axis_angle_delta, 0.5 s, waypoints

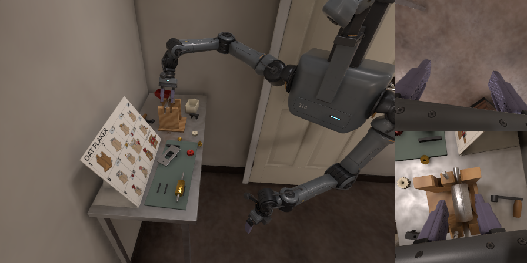R 370 -692 1014, 39 20 -90, 61 -79 9, 44. L 461 -10 655, 2 -4 -100, -95 30 -3, 94. Base. Camera 1025 130 1623, -58 -52 -63, -67 74 0

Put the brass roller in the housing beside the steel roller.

right position: 1.8 6.4 8.5; rotation: 0.17 -0.99 -0.04 2.4; gripper: 4.9
base: 0.0 0.0 0.0
